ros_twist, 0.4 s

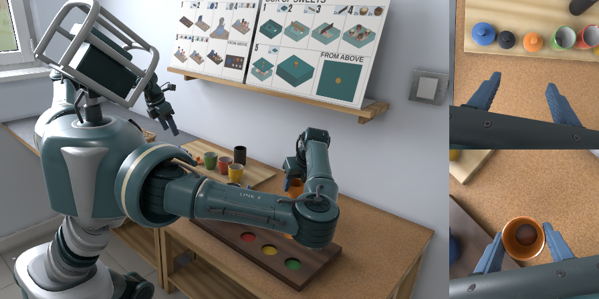R 503 -284 102, 26 35 -90, 80 -60 0, 55. L 429 226 175, 37 -8 -93, -18 -98 1, 68. Base. Camera -341 -762 631, 67 62 -40, 68 -73 1

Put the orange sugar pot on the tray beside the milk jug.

right_twist: {linear: {x: -0.103, y: -0.072, z: -0.013}, angular: {x: 0.00, y: 0.00, z: 0.00}}
right_gripper: {position: 0.045}
left_twist: {linear: {x: 0.000, y: 0.000, z: 0.000}, angular: {x: 0.00, y: 0.00, z: 0.00}}
left_gripper: {position: 0.068}
cmd_vel: {linear: {x: 0.000, y: 0.000}, angular: {z: 0.000}}
